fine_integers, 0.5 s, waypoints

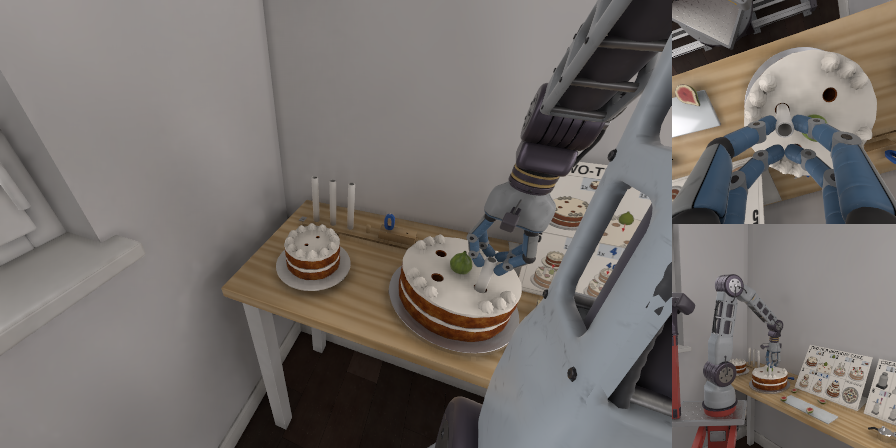R 558 -280 157, 4 3 -100, 89 45 5, 14, tips 18 -14 147, 18 16 147, -18 8 145, -18 -7 144. Base. Head -26 34. Camera 323 152 507, 74 -36 -57, -43 -90 0
55821,-27978,15661,16384,26531,680,1441,1845,-1441,14683,1842,1600,14705,-1842,809,14470,-1842,-744,14447,0,0,0,-4493,6016

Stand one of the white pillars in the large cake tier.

55819,-27984,14967,16378,26508,668,1956,1845,-1785,14701,1842,1958,14728,-1842,1186,14450,-1842,-1120,14427,2,-1,0,-4495,6016
